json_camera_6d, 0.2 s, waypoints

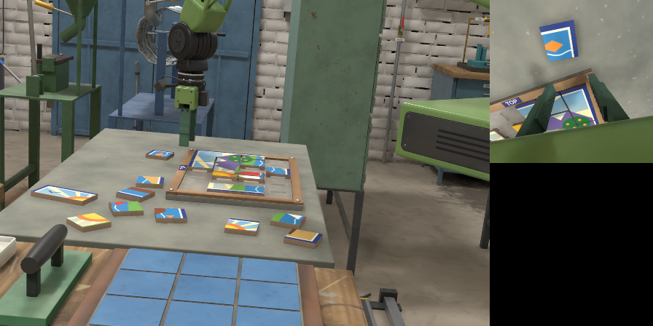R -140 -52 1685, -8 97 23, 14 -22 97, 59. Base. Camera 391, 8 -97 -24
{"arm": {"position": [-0.140, -0.052, 1.685], "rotation": [-0.987, -0.106, 0.117, 0.138, -0.222, 0.965], "gripper": 0.059}, "base": [0.000, 0.000, 0.000]}

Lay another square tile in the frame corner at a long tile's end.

{"arm": {"position": [-0.188, -0.048, 1.692], "rotation": [-0.975, -0.121, 0.184, 0.207, -0.214, 0.955], "gripper": 0.059}, "base": [0.000, 0.000, 0.000]}
